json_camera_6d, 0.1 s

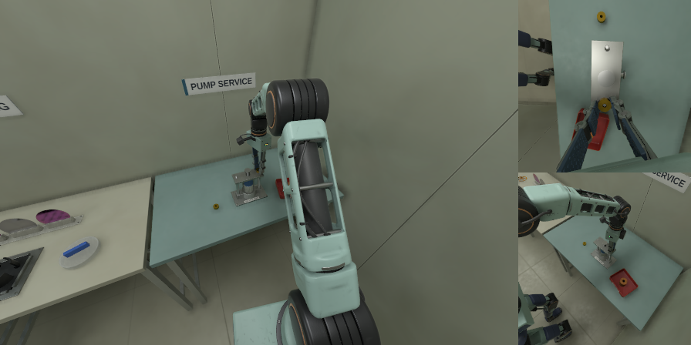R -1 -22 814, 0 75 66, -64 -51 58, 27. Base. Camera 690, 0 -75 -66
{"arm": {"position": [-0.001, -0.022, 0.814], "rotation": [-0.770, 0.424, -0.477, -0.638, -0.509, 0.578], "gripper": 0.027}, "base": [0.000, 0.000, 0.000]}

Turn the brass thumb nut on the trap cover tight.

{"arm": {"position": [-0.001, -0.024, 0.812], "rotation": [-0.782, 0.414, -0.467, -0.624, -0.517, 0.586], "gripper": 0.044}, "base": [0.000, 0.000, 0.000]}
